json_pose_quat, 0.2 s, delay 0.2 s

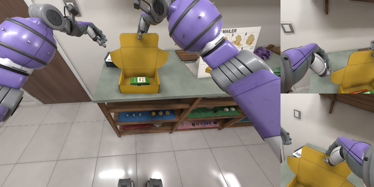R 695 3 1137, 25 33 -91, 96 3 27, 0, tips 16 42 123, 21 54 125, 5 52 125, -13 51 122. L 691 194 1109, 20 -56 -80, -98 -12 -16, 32, tips 15 -23 124, 21 -70 125, 4 -71 125, -13 -71 122. Base. Head 0 50. Camera 161 0 1316, 64 0 -77, 0 -100 0
{"right": {"position": [0.695, 0.003, 1.137], "rotation": [0.020, -0.663, -0.719, -0.209], "gripper": 0.000, "thumb": [0.016, 0.042, 0.123], "index": [0.021, 0.054, 0.125], "middle": [0.005, 0.052, 0.125], "ring": [-0.013, 0.051, 0.122]}, "left": {"position": [0.691, 0.194, 1.109], "rotation": [0.145, 0.695, -0.647, 0.278], "gripper": 0.032, "thumb": [0.015, -0.023, 0.124], "index": [0.021, -0.070, 0.125], "middle": [0.004, -0.071, 0.125], "ring": [-0.013, -0.071, 0.122]}, "base": [0.000, 0.000, 0.000], "head": [0.000, 0.874]}

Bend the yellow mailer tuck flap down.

{"right": {"position": [0.687, 0.004, 1.137], "rotation": [-0.075, -0.650, -0.696, -0.296], "thumb": [0.020, 0.077, 0.102], "index": [0.019, 0.031, 0.113], "middle": [0.005, 0.041, 0.119], "ring": [-0.012, 0.045, 0.119]}, "left": {"thumb": [0.015, -0.024, 0.124], "index": [0.021, -0.071, 0.125]}}
